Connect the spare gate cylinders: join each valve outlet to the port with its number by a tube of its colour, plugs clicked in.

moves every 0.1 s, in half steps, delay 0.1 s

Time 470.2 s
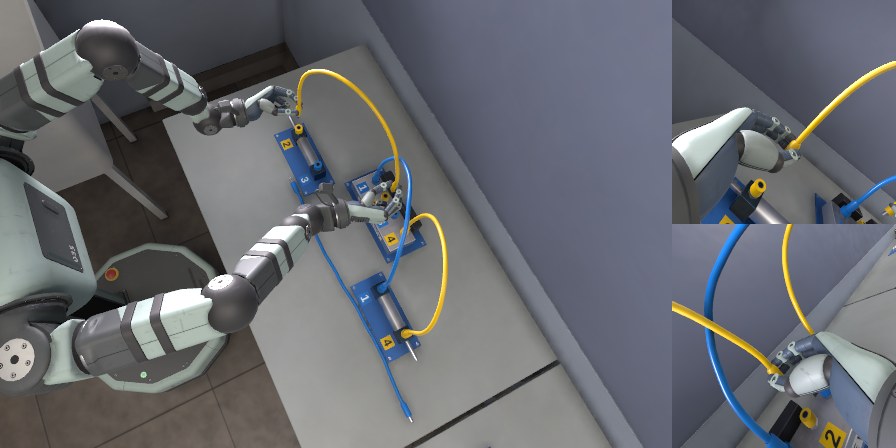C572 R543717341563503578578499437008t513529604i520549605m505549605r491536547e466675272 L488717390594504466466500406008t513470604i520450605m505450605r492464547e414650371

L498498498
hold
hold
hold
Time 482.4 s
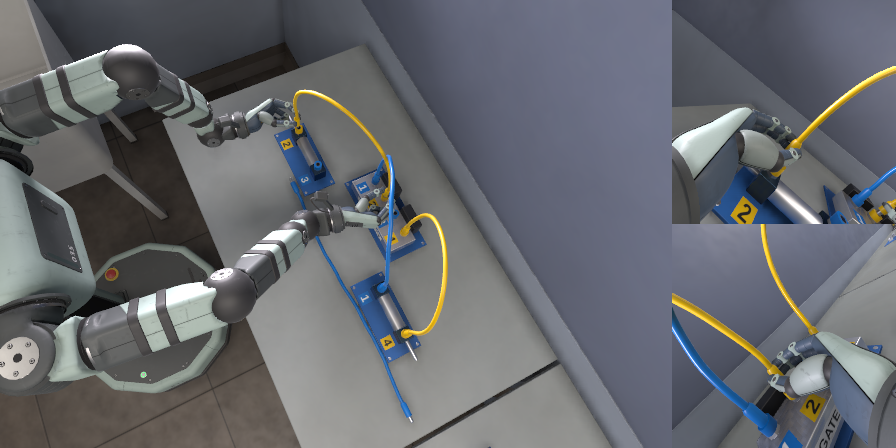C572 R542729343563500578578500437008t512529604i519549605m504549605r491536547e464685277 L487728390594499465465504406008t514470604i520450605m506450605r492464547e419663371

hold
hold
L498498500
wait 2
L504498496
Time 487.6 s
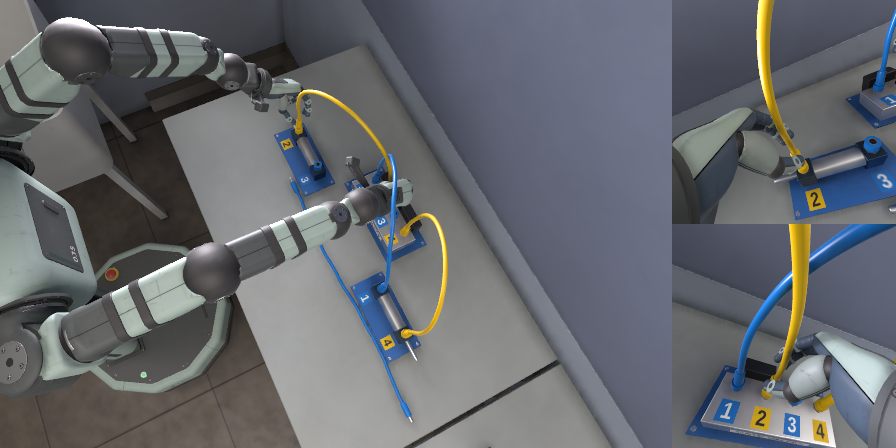C572 R543724344494591542599500516025t513520605i520558606m505558605r492533555e460665283 L489724390528591468424501435025t513479604i520442606m506441605r492466555e410637360

hold
hold
L498498498
hold
R494498496
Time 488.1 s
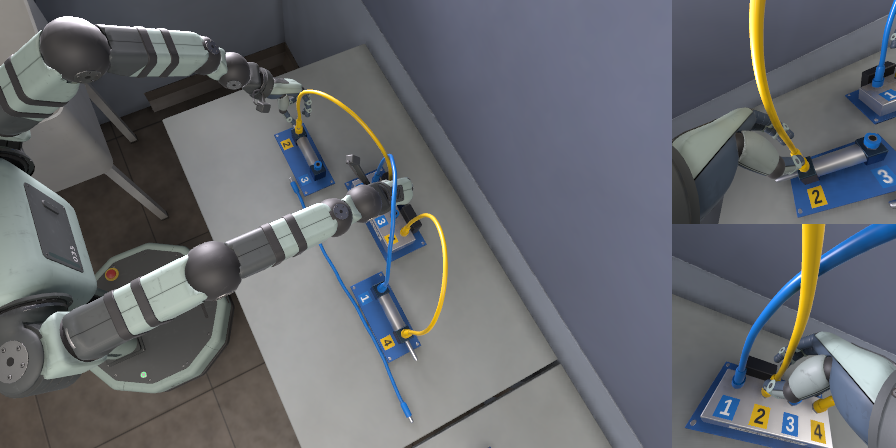C572 R543724344493591540598500518025t513520605i520558606m505558605r492533555e460666284 L489724390526591469423500436025t513479604i520442606m506441605r492466555e410637360

R492498496
hold
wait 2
R496498496t500504500i500495500m500496500 L498500498t500497500i500504500m499504500
R496496492t500506500i500494500m500495500 L498502496502500500500t500495500i500506500m499505500e500504508
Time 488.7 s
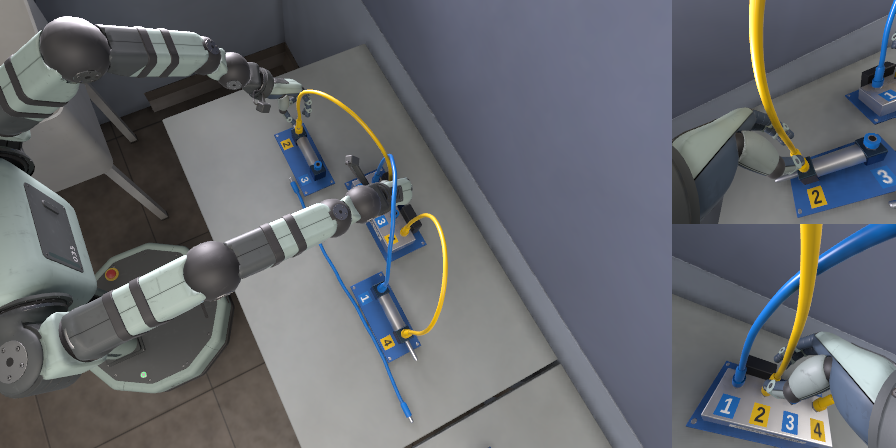C572 R543724344493591540598500517025t513520605i520558606m505558605r492533555e460665283 L489724390526591469423500436025t513479604i520442606m506441605r492466555e410637360

Ri500494500m500495500 Li500506500m500505500
Rt500505500i500493500m500495500 L496498498t499496500i500506500m500505500
Rt500505500i500493500m500495500 Lt499496500i500506500m500505500
Rt500505500i500493500m500495500 Lt500496500i500506500m500505500
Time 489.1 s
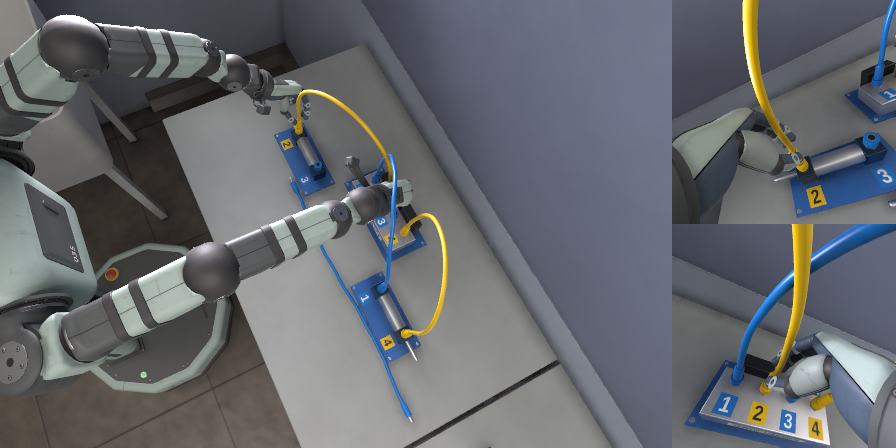C572 R543724343493591540598500517013t513526605i520551606m505553605r492533555e460664283 L489724389526592469423500436014t513474604i520448606m505447605r492466555e409637361

Rt500505500i499493500m500495500 Lt500496500i500507500m500505500
Rt500505500m500495500 Lt500496500i500507500m500505500
Rt500505500i500494499m500494500 Lt500496500i500507499m500506500
R494500498t500507499i500494498m500493499 Lt500495500i499507498m500506500
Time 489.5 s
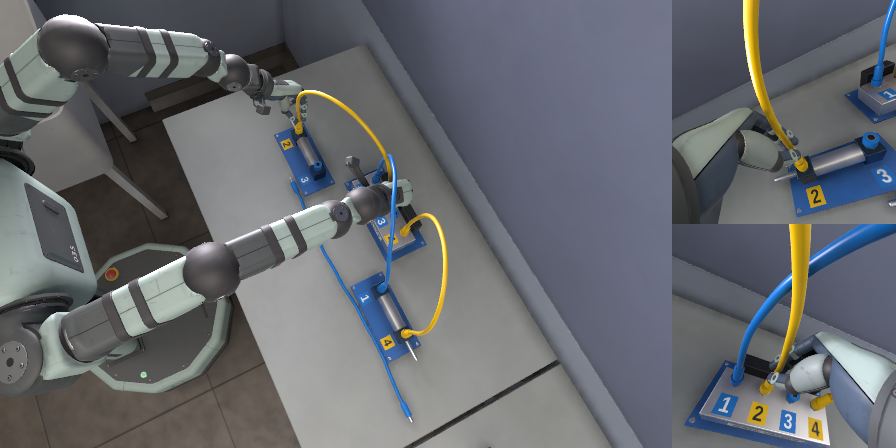C572 R543723343493591540598500517003t513530605i520544606m505548606r492533555e460664283 L489724389526592469423500436004t513470605i520455606m505452606r492466555e409637361

Rt500503499m500492499 Lt500499499m500505499
Rt501515495i497493497m500492496r500500499 Lt501490497i498507498m499506497r500500499
Rt502526490i495488495m499488493r500500498 Li498507497r500500498
Rt502523492i496491496m499490494r500500497 Lt501489497
